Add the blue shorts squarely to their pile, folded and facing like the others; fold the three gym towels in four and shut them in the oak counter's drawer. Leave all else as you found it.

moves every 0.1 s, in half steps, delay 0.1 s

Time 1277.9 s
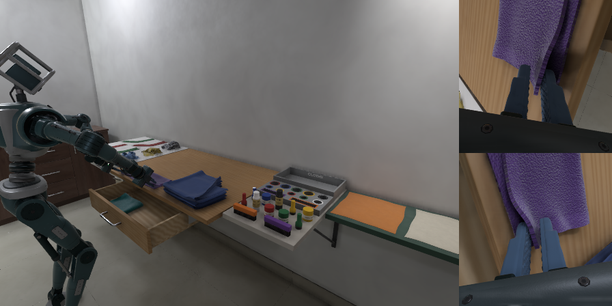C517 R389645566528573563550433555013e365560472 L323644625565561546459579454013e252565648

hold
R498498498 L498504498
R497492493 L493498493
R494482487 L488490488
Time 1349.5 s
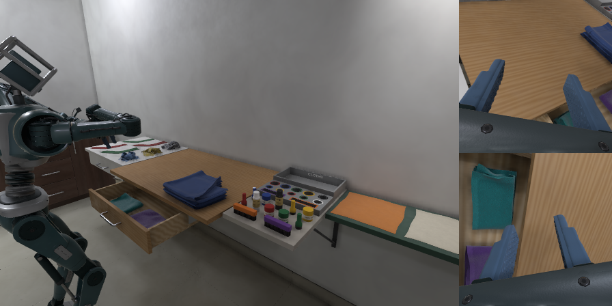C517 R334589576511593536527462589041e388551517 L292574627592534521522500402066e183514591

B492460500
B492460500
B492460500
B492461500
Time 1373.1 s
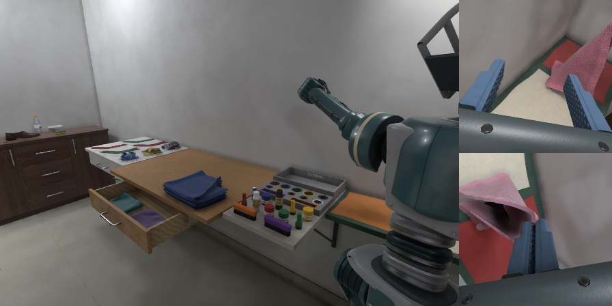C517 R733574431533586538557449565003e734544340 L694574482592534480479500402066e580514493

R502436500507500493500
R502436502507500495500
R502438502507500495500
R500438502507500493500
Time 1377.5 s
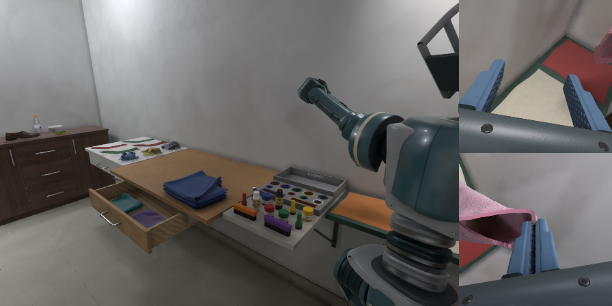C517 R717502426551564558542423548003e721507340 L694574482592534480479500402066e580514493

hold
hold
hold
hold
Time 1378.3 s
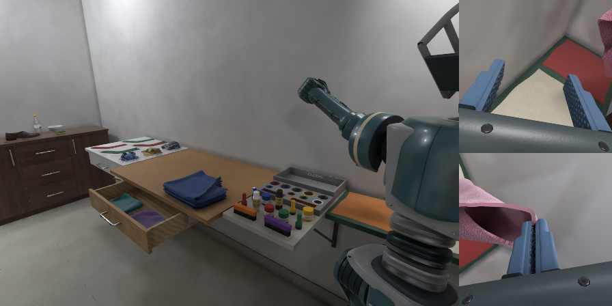C517 R717502426551564558542423548003e721507340 L694574482592534480479500402066e580514493

hold
hold
hold
hold
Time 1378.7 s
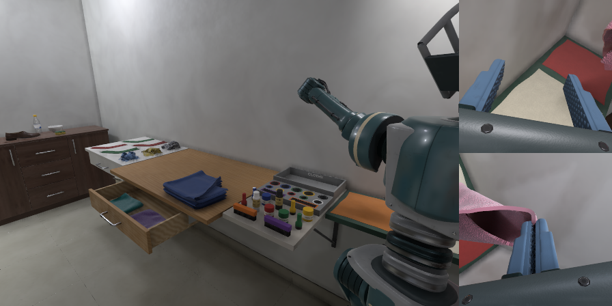C517 R717502426551564558542423548003e721507340 L694574482592534480479500402066e580514493

hold
hold
hold
B497501502
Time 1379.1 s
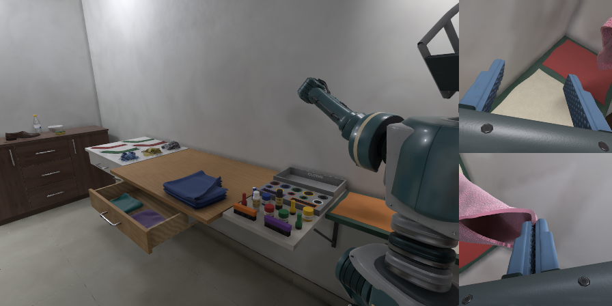C517 R717502426551564558542423548003e721507340 L694574482592534480479500402066e580514493

B489503506
B478506512
B467509518
B458511524
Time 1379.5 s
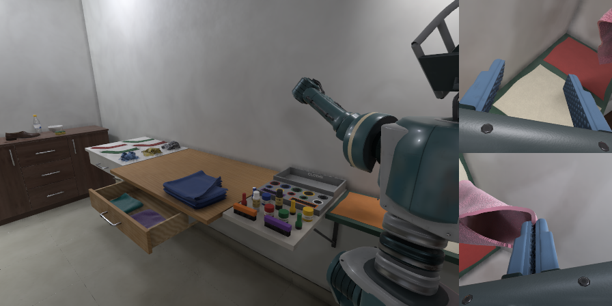C517 R710502428549564559541423549003e717507341 L685575482592535482481500402066e574514492

B451512528
B445514531
B440515534
B436516536
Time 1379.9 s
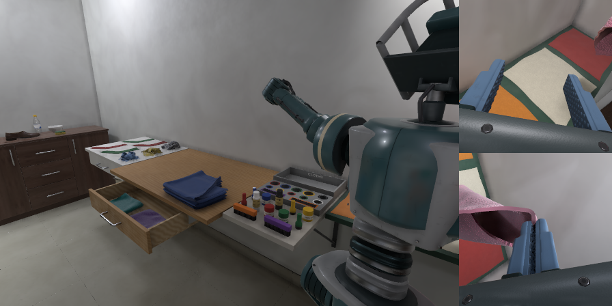C517 R683502431544564563537423553003e699507345 L653574483593535490490500401066e544514484

B434516537
B434516537
B436516536
B440515534
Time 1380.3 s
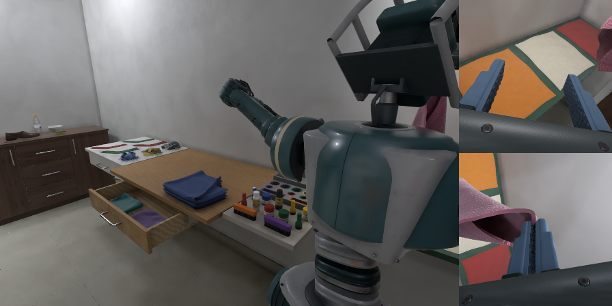C517 R647502431537564568530423556003e673507348 L611574480594534501501500400066e503514469

B446514531
B453512527
B461510523
B469508518
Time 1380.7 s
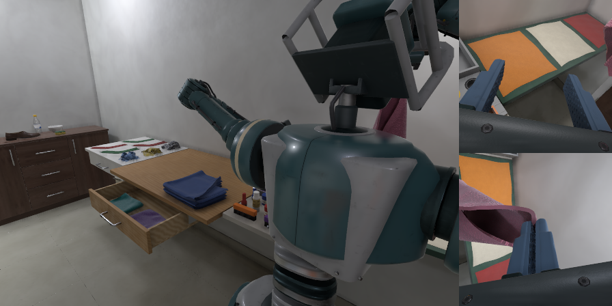C517 R621502429531564570526423559003e651507348 L582574475594534509509500400066e470514452

B479506512
B489503506
B497502502
B498503500
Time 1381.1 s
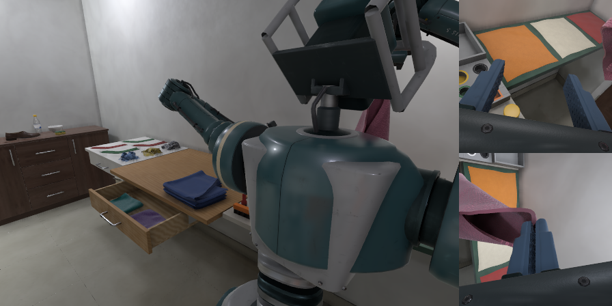C517 R608502428528564572523423560003e641507348 L567574472593534512513500401066e457514444

B495507501
B490512502
B486516503
B484520503
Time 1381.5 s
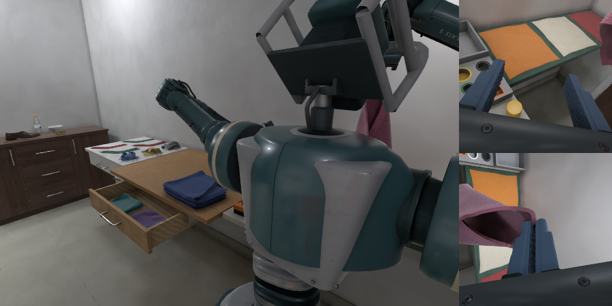C517 R604502429528564572523423560003e638507349 L563574473593535513514500401066e454514445

B481523504
B479525504
B477528505
B475531505
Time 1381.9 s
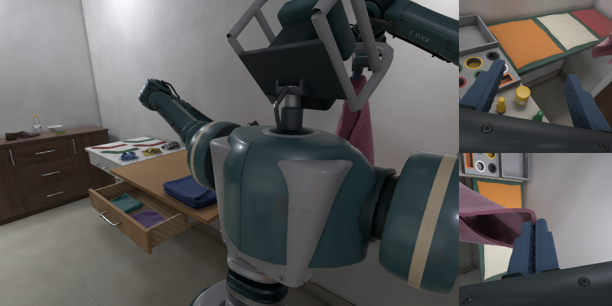C517 R590502431527564572522423560003e626507351 L548574475593534514515500401066e440514445

B473533506
B471535506
B470536506
R498500500 B469537506
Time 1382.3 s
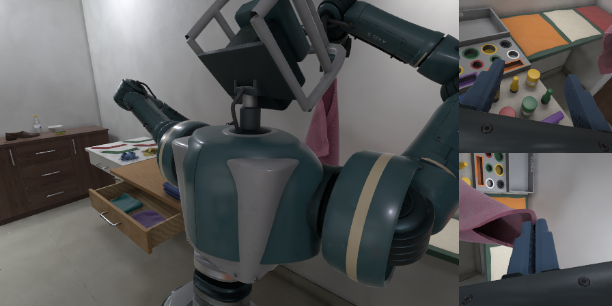C517 R570502435526564572521423560003e608507355 L527574477593535515516500401066e420514446

B469538507
B468539507
B468539507
B469538507
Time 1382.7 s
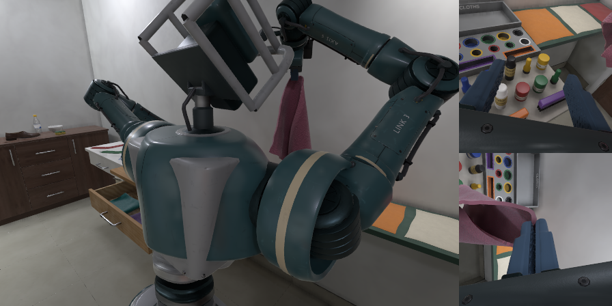C517 R547502438524564573520423561003e586507359 L503574480592535517518500402066e397514446

B470537506
B471535506
B472534506
B474532506
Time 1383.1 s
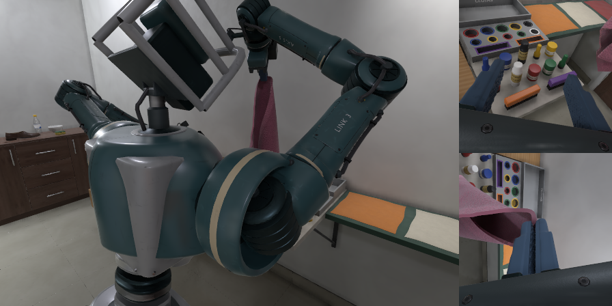C517 R524502441523564573519423561003e565507363 L480574481592534519520500402066e375514446

B476530505
B478527504
B480524504
B483521504
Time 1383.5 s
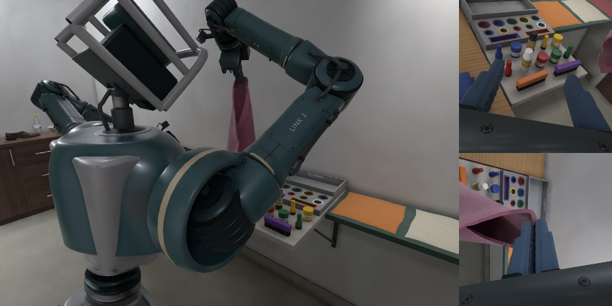C517 R507502442522564574518423561003e548507365 L462574483592534520522500402066e356514446

B486517503
B488514502
B491510502
B495506501
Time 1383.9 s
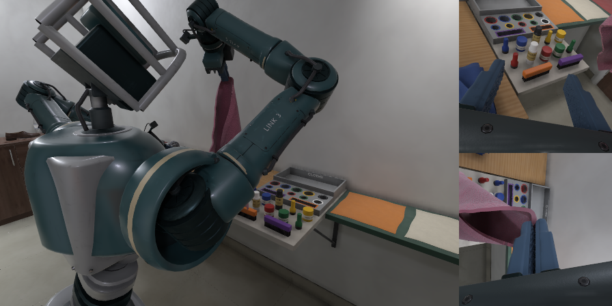C517 R497502443521564574517423562003e538507366 L452574483591534521523500403066e345514445

B498503501
B500502500
B500504500
B499507500
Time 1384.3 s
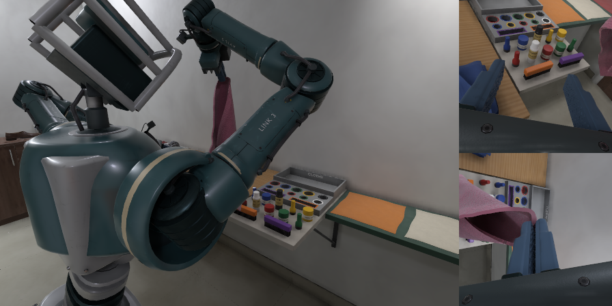C517 R495502444521564574517423562003e536507367 L450574483591535521523500403066e343514445

B498510500
B498513500
B498516500
B498519500
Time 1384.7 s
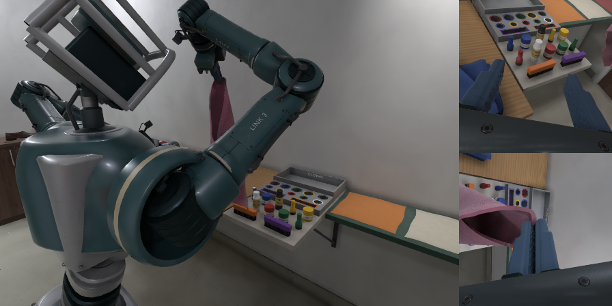C517 R491502446521564574517423562003e532507369 L446574486591535521523500403066e339514447

B497521500
B497523499
B497525499
B496528500
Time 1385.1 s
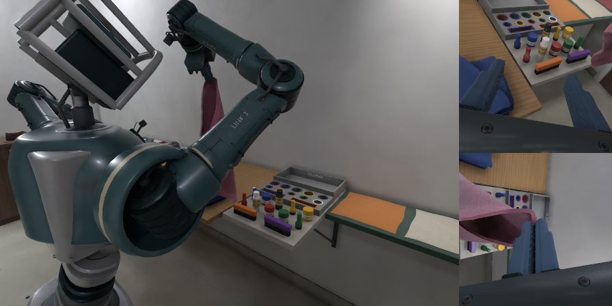C517 R483502451521564574517423562003e525507374 L438574491591534521523500403066e332514452

B496530500
B496532500
B496533500
B495535500
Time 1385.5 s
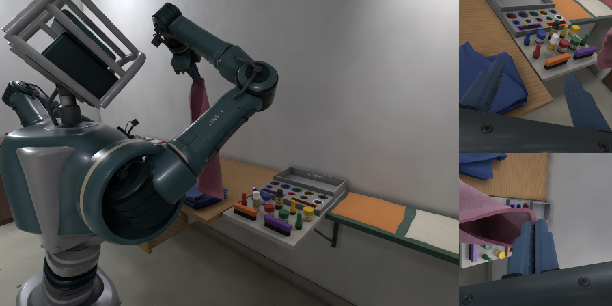C517 R472502459521564574517423562003e514507381 L427574499591534521523500403066e321514460

B495536499
B495537499
B495538500
B495539500
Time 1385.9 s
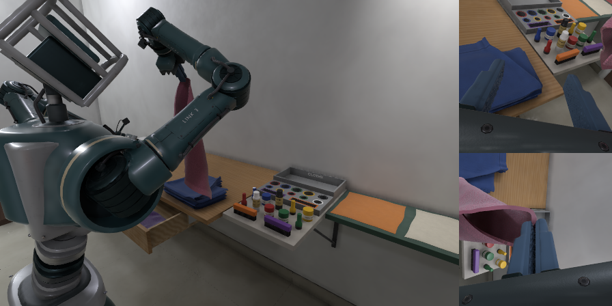C517 R459502467521564574518423562003e501507390 L414574507591534521523500403066e308514469

B495540500
B495540500
B495540500
B495540499
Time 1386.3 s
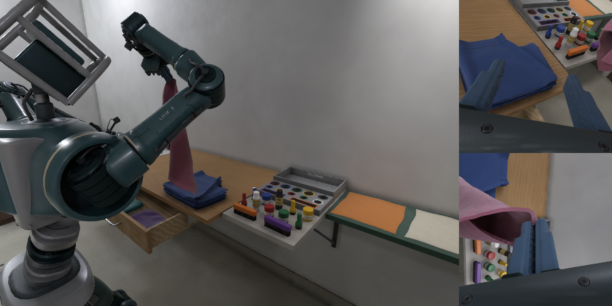C517 R445502477521564574518423562003e487507399 L399574517591534521523500403066e294514478

B495539499
B495538500
B495538500
B495537500
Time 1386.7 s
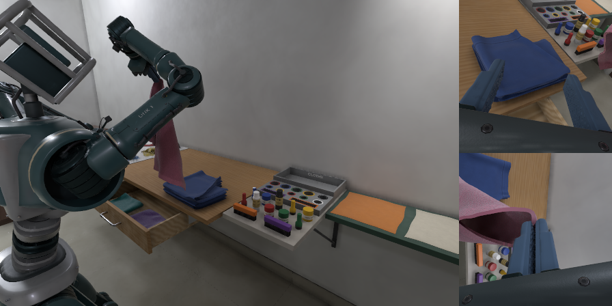C517 R430502487521564574518423562003e472507409 L385574527591534521522500403066e280514488

B495536500
B496534500
B496533499
B496531499
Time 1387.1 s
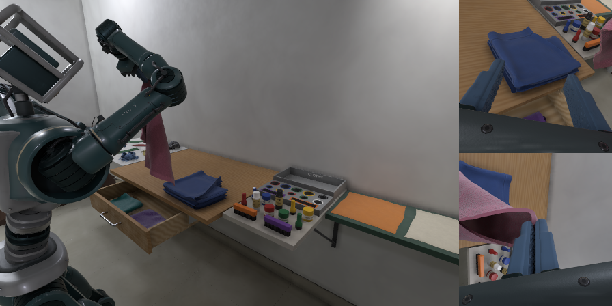C517 R418502495521564574518423562003e459507418 L373574535592534521522500403066e267514497

B496529500
B496527500
B497525500
B497523500
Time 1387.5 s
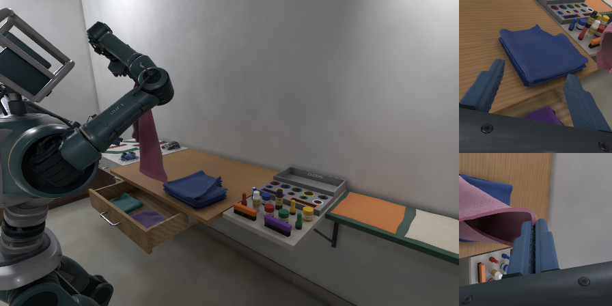C517 R407502502521564574518423562003e448507425 L362574542592534521522500402066e256514504

B497520500
B498517500
B498515500
B499512500
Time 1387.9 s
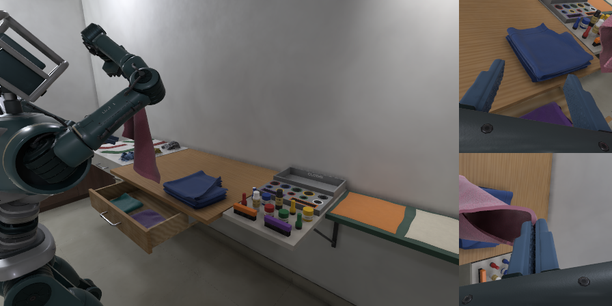C517 R400502507521564574518423562003e441507430 L355574547592534521522500403066e248514509

B499509499
B499506500
hold
B500501500
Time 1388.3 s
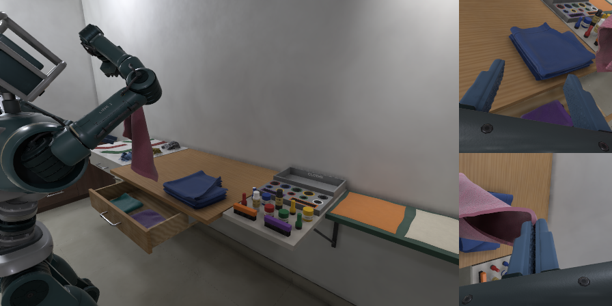C517 R397502509521564574518423562003e437507432 L352574549592534521522500402066e245514512

B501502500
B501505500
B501508500
B501511500
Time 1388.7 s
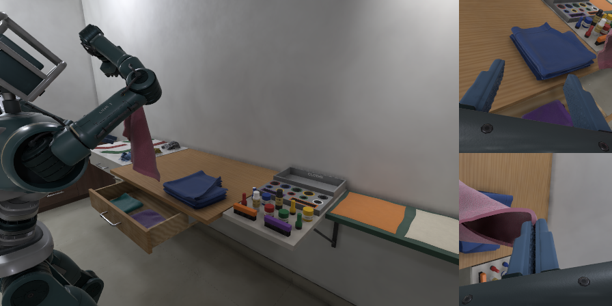C517 R397502510521564574518423561003e437507433 L352574550591535521522500402066e244514512

B502513500
B503515499
B503517499
B503519500
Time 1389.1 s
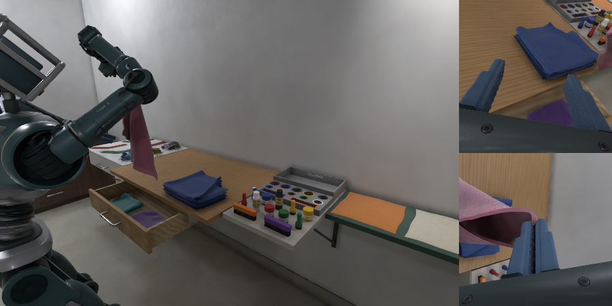C517 R393502514522564574518423561003e433507437 L348574555592535521522500402066e241514517

B504522500
B504524500
B504526500
B505528500
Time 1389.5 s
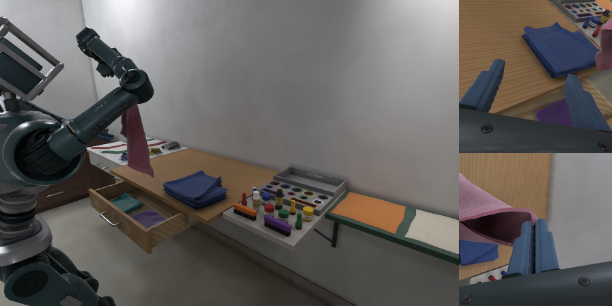C517 R387502522522564574518423561003e427507444 L342574562592535521522500402066e235514524

B505530500
B505531499
B505532499
B506534500
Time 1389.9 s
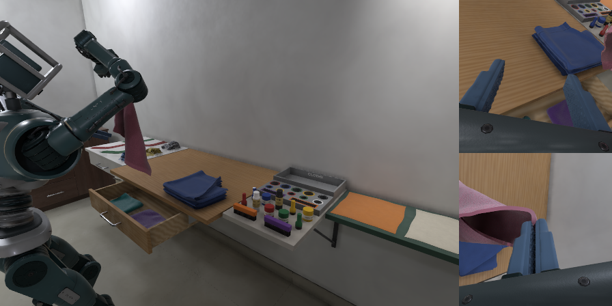C517 R378502532522564574518423561003e419507454 L334574573592534520522500402066e227514534

B506536500
B507537500
B507538499
B506538499
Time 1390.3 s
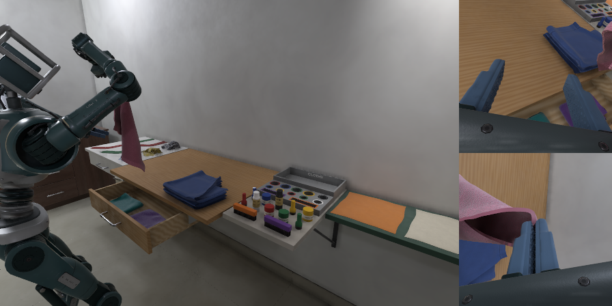C517 R370502543522564574518423561003e409507466 L325574583592535521522500402066e217514546

B506539500
B507540500
B507541500
B507540499
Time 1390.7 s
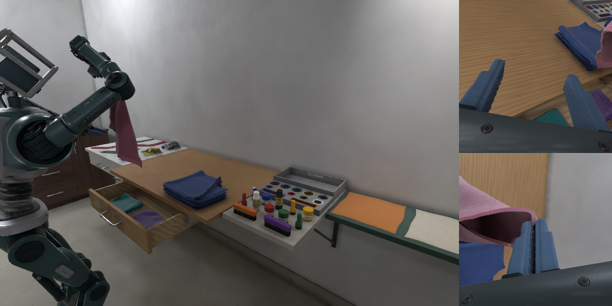C517 R358502558522564574518423561003e399507479 L313574598592534520522500402066e207514560

B507540499
B507540500
B506540500
B506540500
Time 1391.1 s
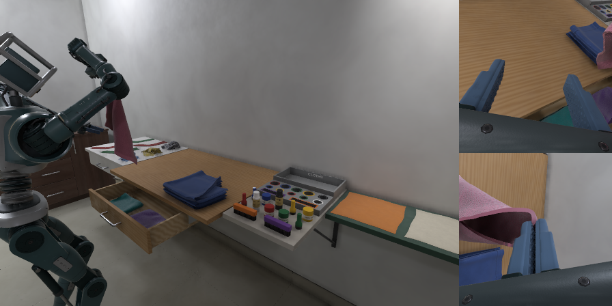C517 R347502572522564574518423561003e388507493 L302574612592535520522500402066e196514574

B507539499
B507538499
B506537500
B506536500
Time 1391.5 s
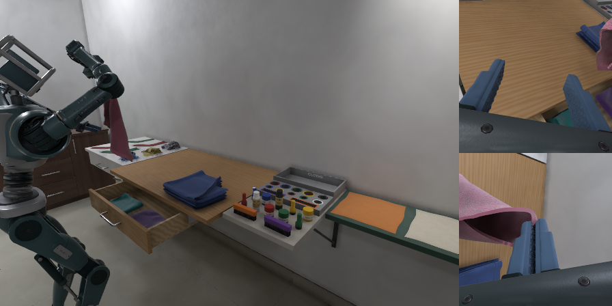C517 R336502585522564574518423561003e377507506 L292574626592535520521500402066e185514587

B506535500
B506533499
B505532499
B505530500
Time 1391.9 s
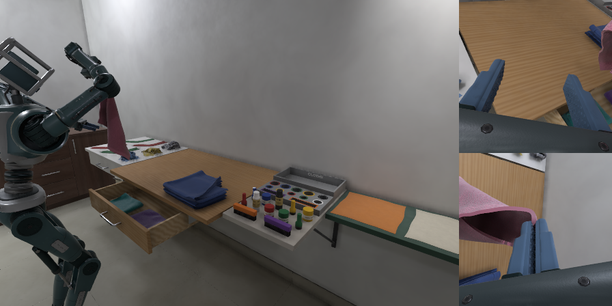C517 R327502597522564574518423561003e367507518 L282574637592534520521500402066e176514600

B505529500
B505527500
B504525500
B504522500
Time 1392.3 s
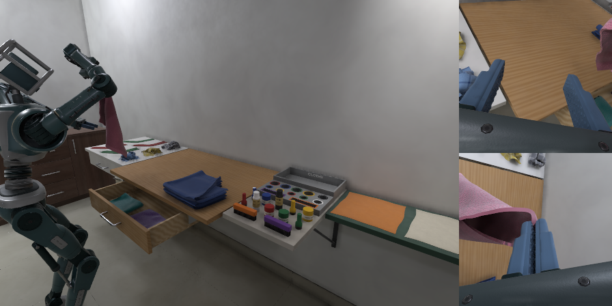C517 R320502606522564574518423561003e359507528 L275574646592534520521500402066e168514610

B503520500
B503518500
B503516499
B502513499
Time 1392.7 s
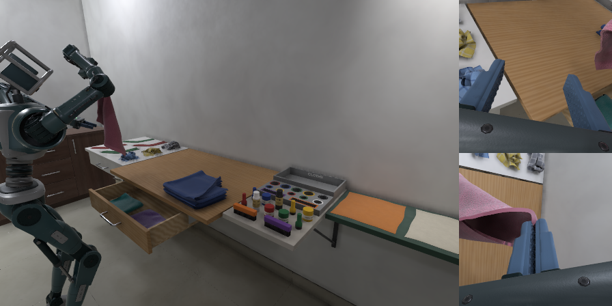C517 R314502613522564574518423561003e354507535 L269574654592534520521500402066e162514617

B502511500
B501508500
B501506500
B501503500
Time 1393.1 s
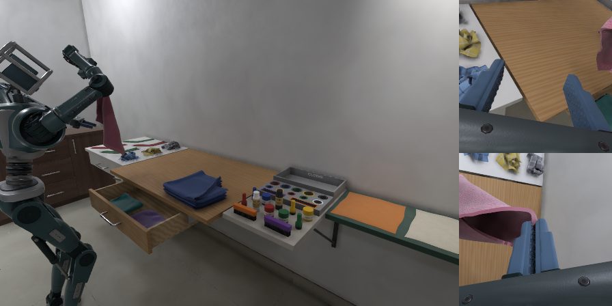C517 R311502617522564573518423561003e350507539 L267574657592534520521500402066e159514621

hold
hold
hold
hold
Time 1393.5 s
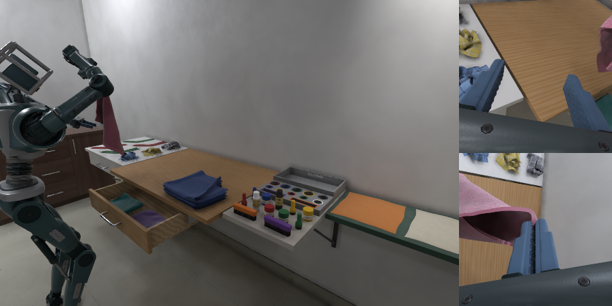C517 R311502617522564574518423561003e350507540 L267574658592535520521500402066e159514622

hold
hold
hold
hold
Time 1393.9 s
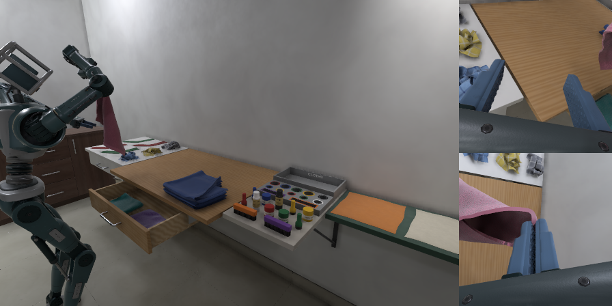C517 R311502617522564574518423561003e350507540 L267574658592534520521500402066e159514621

hold
hold
hold
hold
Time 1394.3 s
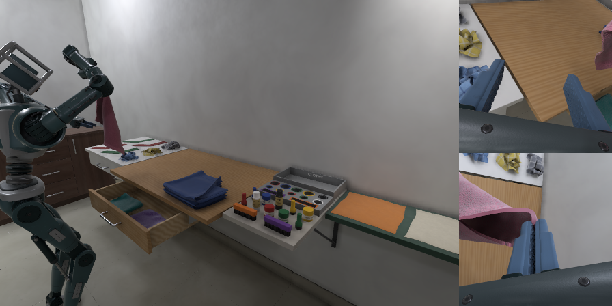C517 R311502617522564574518423561003e350507540 L267574658592534520521500402066e159514622

hold
hold
hold
hold
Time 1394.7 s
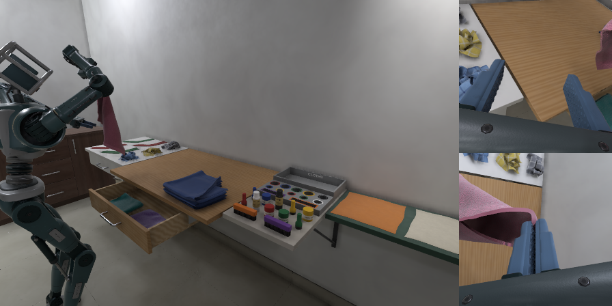C517 R311502617522564574518423561003e350507540 L267574658592534520521500402066e159514622

hold
hold
hold
hold
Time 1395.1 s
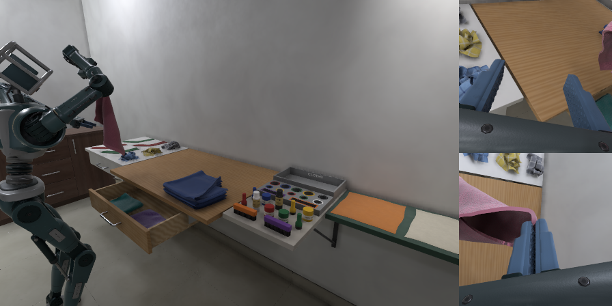C517 R311502617522564574518423561003e350507540 L267574658592534520521500402066e159514622

hold
hold
hold
hold
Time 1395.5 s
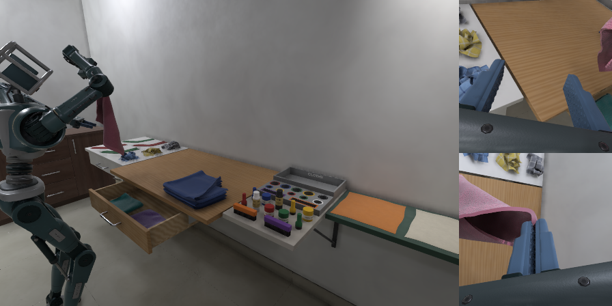C517 R311502617522564574518423561003e350507540 L267574658592534520521500402066e159514622

hold
hold
hold
hold
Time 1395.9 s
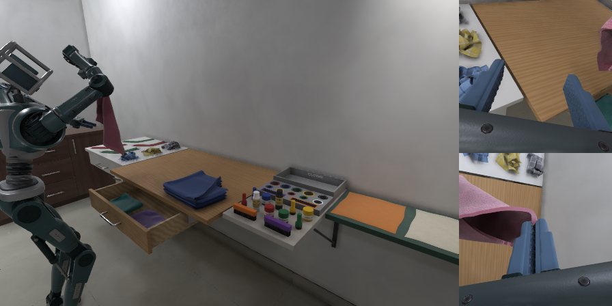C517 R311502617522564574518423561003e350507540 L267574658592534520521500402066e159514622

hold
hold
hold
hold
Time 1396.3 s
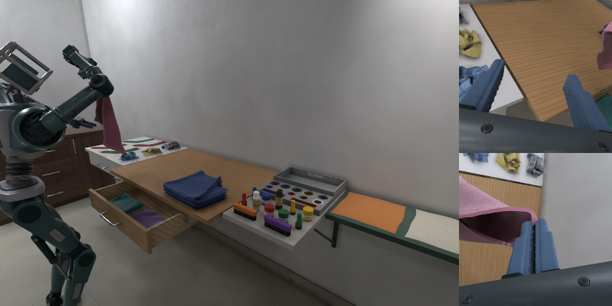C517 R311502617522564574518423561003e350507540 L267574658592534520521500402066e159514622

hold
hold
hold
hold
